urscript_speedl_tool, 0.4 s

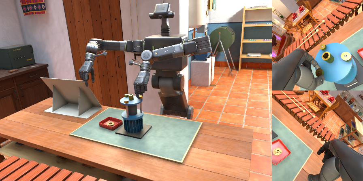R -323 403 1350, 0 100 0, -33 0 -94, 40, tips 15 9 125, 15 84 126, 6 43 74, -10 40 66, -22 39 59. L -11 449 1180, 1 100 0, 45 0 89, 9, tips 16 -30 124, 16 -64 125, 6 -44 66, -9 -40 59, -21 -39 53. Base. Camera 1519, -2 33 94, 100 7 0

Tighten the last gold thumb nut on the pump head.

speedl(in_tool([0.000, 0.001, 0.000, 0.00, 0.00, 0.00]), a=5) # right
rq_move(151) # right
set_thumb([0.000, 0.000, 0.000]) # right
set_index([0.000, 0.000, 0.000]) # right
set_middle([0.000, 0.000, 0.000]) # right
set_ring([0.000, 0.000, 0.000]) # right
set_little([0.000, 0.000, 0.000]) # right
speedl(in_tool([0.000, 0.001, -0.001, 0.01, 0.00, 1.04]), a=5) # left
rq_move(255) # left
set_thumb([0.002, 0.022, 0.007]) # left
set_index([-0.002, -0.025, 0.007]) # left
set_middle([0.000, 0.000, 0.000]) # left
set_ring([0.000, 0.000, 0.000]) # left
set_little([-0.001, -0.001, 0.000]) # left
set_base([0.000, 0.000, 0.000])
